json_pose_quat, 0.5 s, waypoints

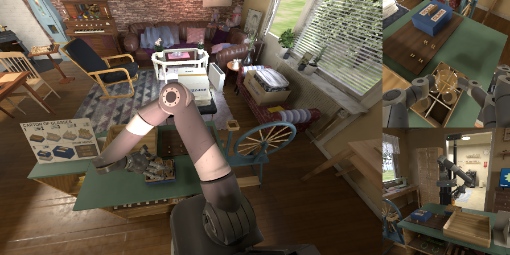R 446 209 188, 22 -64 -74, -94 -34 2, 39, tips 0 -33 176, 30 101 174, 0 29 178, -30 94 176. Base. Camera 32 133 915, 63 -20 -75, -29 -96 0
{"arm": {"position": [0.446, 0.209, 0.188], "rotation": [0.216, 0.766, -0.531, 0.290], "gripper": 0.039, "thumb": [0.000, -0.033, 0.176], "index": [0.030, 0.101, 0.174], "middle": [0.000, 0.029, 0.178], "ring": [-0.030, 0.094, 0.176]}, "base": [0.000, 0.000, 0.000]}

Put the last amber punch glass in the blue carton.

{"arm": {"position": [0.430, 0.278, 0.179], "rotation": [0.157, 0.854, -0.373, 0.326], "gripper": 0.024, "thumb": [0.000, -0.022, 0.173], "index": [0.030, 0.107, 0.170], "middle": [0.000, 0.014, 0.174]}}
